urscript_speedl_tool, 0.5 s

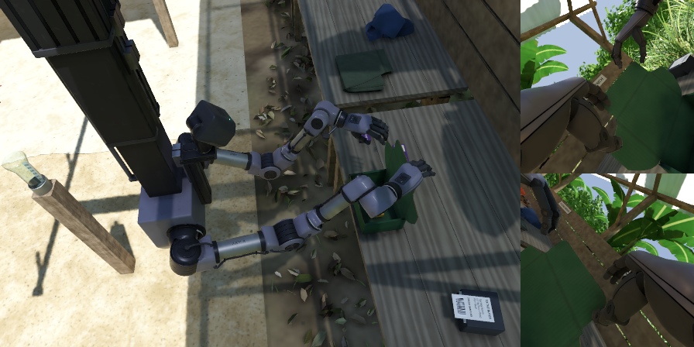R 399 1047 697, 62 72 30, 47 -65 60, 60, tips 15 10 124, 24 84 126, 5 84 125, -14 85 122, -36 84 109. L 314 1089 901, 67 73 -16, -59 65 48, 60, tips 15 -9 124, 24 -84 125, 5 -84 125, -14 -85 121, -36 -84 110. Base. Camera 1346, -9 81 58, 99 11 0

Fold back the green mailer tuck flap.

speedl(in_tool([0.000, 0.000, 0.000, 0.00, 0.00, 0.00]), a=5) # right
rq_move(97) # right
set_thumb([0.000, 0.000, 0.000]) # right
set_index([0.000, 0.000, 0.000]) # right
set_middle([0.000, 0.000, 0.000]) # right
set_ring([0.000, 0.000, 0.000]) # right
set_little([0.000, 0.000, 0.000]) # right
speedl(in_tool([0.005, -0.168, 0.052, 0.00, 0.00, 0.00]), a=5) # left
rq_move(96) # left
set_thumb([0.000, 0.000, 0.000]) # left
set_index([0.000, 0.000, 0.000]) # left
set_middle([0.000, 0.000, 0.000]) # left
set_ring([0.000, 0.000, 0.000]) # left
set_little([0.000, 0.000, 0.000]) # left
set_base([0.000, -0.001, 0.000])
